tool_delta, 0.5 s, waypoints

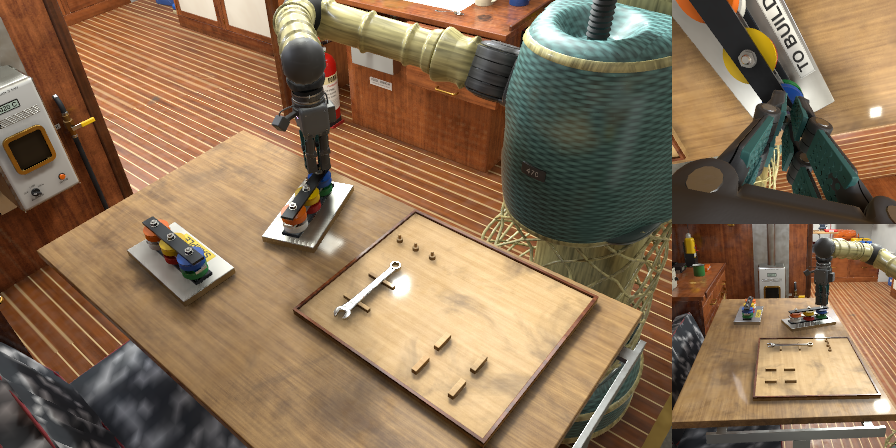R -104 701 1044, 0 100 1, -32 -1 95, 8. Camera 1653, -6 64 76, 100 9 0

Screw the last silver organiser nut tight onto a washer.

R500501507500500500497
